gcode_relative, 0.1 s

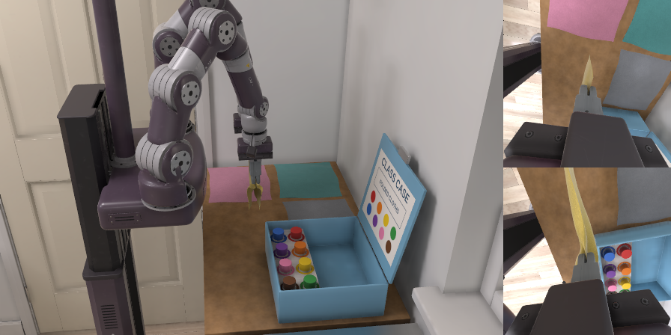R 291 27 238, 1 0 -100, 100 0 1, 2. L 292 199 239, 2 0 -100, 100 0 2, 2. Base. Camera 162 -1272 1009, 8 87 -49, 100 -10 -1

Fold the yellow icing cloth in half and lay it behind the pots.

T1 G91 G1 X12.0 Y-9.5 Z0.1 A0.0 B-0.8 C0.0 S0.1
T2 G91 G1 X12.4 Y-9.8 Z0.5 A0.0 B-0.6 C0.0 S0.0
